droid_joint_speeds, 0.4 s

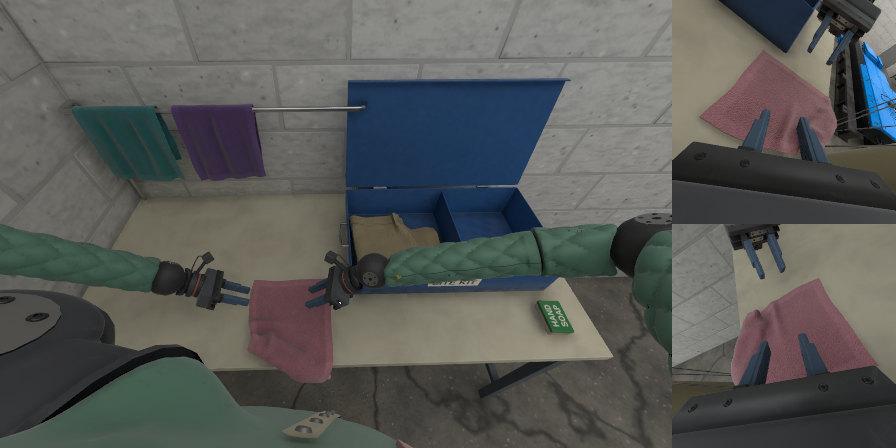R joints 73 18 -119 109 -90 16 -22, 456 223 122, -29 72 -63, 96 24 -17, 40. L joints 51 88 -111 117 3 23 -124, 401 410 101, 31 -79 -53, -79 -52 32, 38. Torso joints 924. Base. Head 20 49. Camera 135 34 860, 61 22 -76, 34 -94 0

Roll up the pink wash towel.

[0.20, -0.21, -0.08, -0.13, -0.17, 0.24, 0.05, 0.64, 0.51, -0.07, -0.33, 0.05, -1.58, -0.32, 1.12, 0.65, 0.004, 0.000, 0.000, 0.000, 0.00, 0.00]
